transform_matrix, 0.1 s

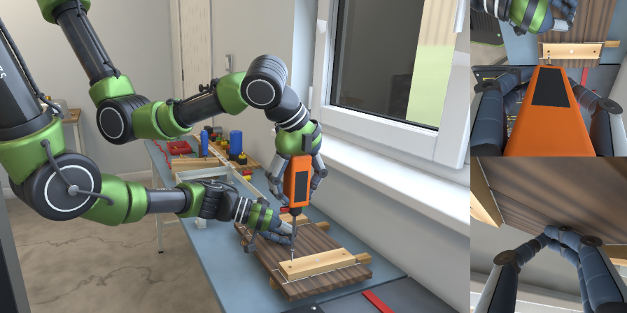R 603 32 58, 73 21 -65, -56 74 -38, 0, tips 0 -5 144, 12 3 144, -12 5 146. L 569 -82 230, 0 0 -100, 100 8 0, 35, tips 0 27 144, 12 -26 146, -12 -26 146. Base. Camera 344 -666 511, 16 94 -31, 99 -17 0
right matrix: -0.404 -0.555 0.727 0.603 -0.639 0.740 0.210 0.032 -0.654 -0.380 -0.653 0.058; gripper: 0.000; thumb: 0.000 -0.005 0.144; index: 0.012 0.003 0.144; middle: -0.012 0.005 0.146
left matrix: -0.084 0.996 0.002 0.569 0.996 0.084 -0.004 -0.082 -0.004 0.002 -1.000 0.230; gripper: 0.035; thumb: 0.000 0.027 0.144; index: 0.012 -0.026 0.146; middle: -0.012 -0.026 0.146
base: 0.000 0.000 0.000

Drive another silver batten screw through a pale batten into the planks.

right matrix: -0.405 -0.556 0.726 0.603 -0.641 0.739 0.208 0.032 -0.652 -0.380 -0.656 0.055; thumb: 0.000 -0.004 0.144; index: 0.012 0.006 0.146; middle: -0.012 0.004 0.146
left matrix: -0.084 0.996 0.002 0.569 0.996 0.084 -0.004 -0.080 -0.004 0.002 -1.000 0.229; gripper: 0.020; thumb: 0.000 -0.008 0.128; index: 0.012 0.003 0.136; middle: -0.012 0.002 0.136
